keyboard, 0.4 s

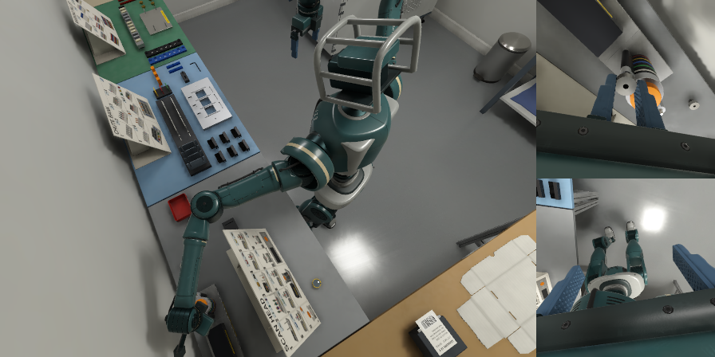R 103 652 854, 0 100 0, 65 0 76, 110. L -258 976 -24, 0 100 0, -88 0 47, 24. Base. Camera 2004, -4 90 44, 100 5 0

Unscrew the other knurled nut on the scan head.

L> q1 x5
